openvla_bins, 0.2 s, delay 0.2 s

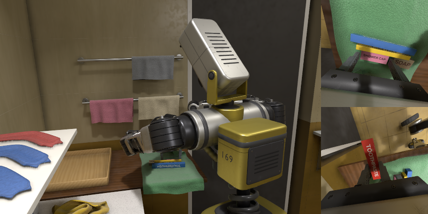R 183 199 1283, 3 96 28, 14 27 -95, 25. L 56 270 1208, 3 97 23, -100 4 -4, 84. Base. Camera 571, -3 -97 -23

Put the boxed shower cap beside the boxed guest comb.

127 128 127 126 130 129 47 123 120 126 129 143 132 181 128 128 128
